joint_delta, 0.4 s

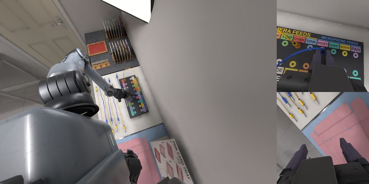R joints -48 14 -32 132 -20 -90 -1, 39 -54 228, -22 17 -96, 78 -57 -28, 94. L joints -5 66 -70 104 27 -26 61, 288 346 121, 61 -8 -79, -13 -99 0, 15. Torso joints 707. Head 64 68. Camera 185 51 995, 16 34 -93, 90 -44 0

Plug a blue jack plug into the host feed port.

R499499501500500500499500 L515494510494472494510485
